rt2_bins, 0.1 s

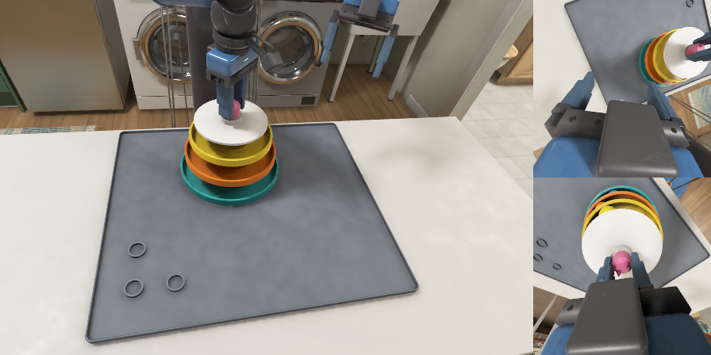R 417 3 182, 0 0 -100, -76 65 0, 33. L 408 236 268, 43 -26 -86, -51 -86 0, 94. Base. Camera 955 -63 567, -65 19 -73, 18 98 10

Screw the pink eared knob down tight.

0 128 128 128 128 128 157 125 128 128 128 128 128 128 0 128 128 128
